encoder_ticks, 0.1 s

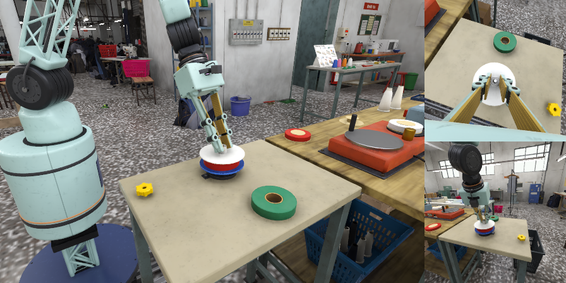R joints 35 23 140 -102 20 -37, 454 -428 101, 10 -47 -88, -98 -20 0, 26. Torso joints 23. Camera 71 -983 402, 49 77 -40, 85 -53 0
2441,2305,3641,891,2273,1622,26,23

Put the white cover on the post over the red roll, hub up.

2441,2311,3642,872,2274,1642,15,23
